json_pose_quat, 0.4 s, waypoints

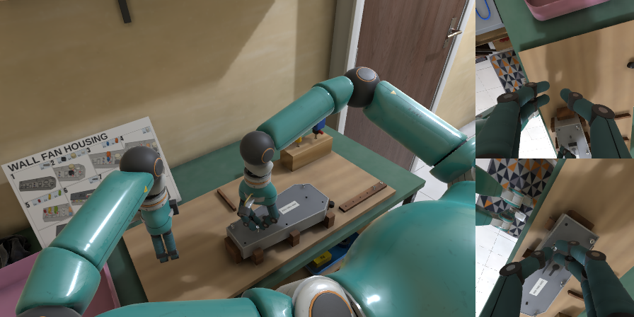R 384 116 135, 2 1 -100, 82 57 3, 1, tips 0 -11 145, 12 9 147, -12 5 146. L 415 337 174, 0 0 -100, 95 -30 0, 16, tips 0 17 146, 12 -16 147, -12 -15 146. Base. Camera -51 397 736, 70 -38 -60, -53 -85 -7
{"right": {"position": [0.384, 0.116, 0.135], "rotation": [0.006, 0.462, 0.887, 0.011], "gripper": 0.001, "thumb": [0.000, -0.011, 0.145], "index": [0.012, 0.009, 0.147], "middle": [-0.012, 0.005, 0.146]}, "left": {"position": [0.415, 0.337, 0.174], "rotation": [0.000, -0.806, -0.592, -0.001], "gripper": 0.016, "thumb": [0.000, 0.017, 0.146], "index": [0.012, -0.016, 0.147], "middle": [-0.012, -0.015, 0.146]}, "base": [0.000, 0.000, 0.000]}

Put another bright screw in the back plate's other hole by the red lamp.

{"right": {"position": [0.386, 0.154, 0.119], "rotation": [0.007, 0.461, 0.887, 0.015], "gripper": 0.000, "thumb": [0.000, -0.010, 0.145], "index": [0.012, 0.008, 0.147]}, "left": {"rotation": [0.000, -0.806, -0.592, 0.000], "gripper": 0.017, "middle": [-0.012, -0.016, 0.146]}}
